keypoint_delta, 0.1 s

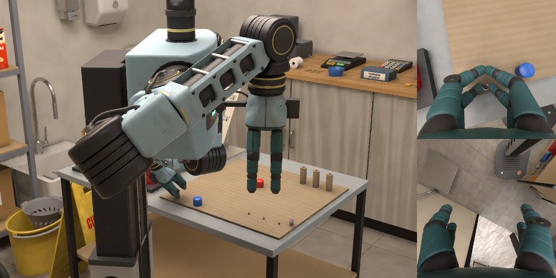R 90 377 920, 0 100 0, 11 0 99, 112, tips 19 -66 131, 19 66 131, -19 66 131, -19 -66 131. L -107 800 1778, 46 82 34, 59 1 -80, 0, tips 18 4 131, 19 -8 131, -19 -13 131, -19 11 131. Base. Camera 839, 0 33 94, 100 1 0

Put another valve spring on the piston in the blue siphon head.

R500500500500500500500500500i500500500m500500500r500500500 L500499500t500498499i500504498m500505498r500493497 B500500500
